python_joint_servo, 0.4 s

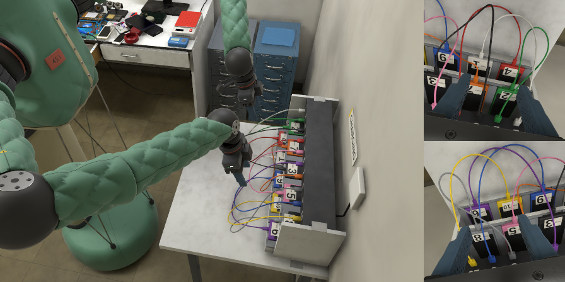R joints 107 43 -121 113 -105 61 -108, 777 -185 245, 31 1 -95, -3 100 0, 60. L joints 104 34 -117 112 -105 65 -97, 770 86 245, 31 1 -95, -3 100 0, 60. Torso joints 802. Base. Camera 842 -772 1080, -17 63 -76, 97 23 -3
right.servo_j([1.870, 0.758, -2.110, 1.971, -1.826, 1.061, -1.887])
right.gripper.move(0.060)
left.servo_j([1.821, 0.598, -2.041, 1.946, -1.836, 1.135, -1.687])
left.gripper.move(0.060)
torso.move(0.802)
base.move(0.000, 0.000, 0.000)

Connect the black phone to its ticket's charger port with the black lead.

right.servo_j([1.871, 0.755, -2.109, 1.972, -1.825, 1.065, -1.883])
left.servo_j([1.823, 0.605, -2.041, 1.952, -1.837, 1.136, -1.688])
